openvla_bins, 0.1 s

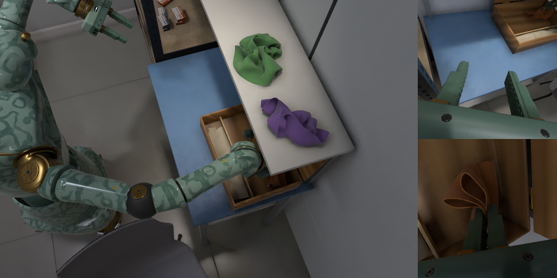R 195 88 1110, 47 18 86, 80 -49 -34, 4. L -261 -338 1080, 80 39 46, -22 90 -39, 49. Base. Camera 1144, 0 -40 -92

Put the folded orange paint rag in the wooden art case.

125 130 130 127 127 129 0 128 128 128 128 128 128 115 128 128 128
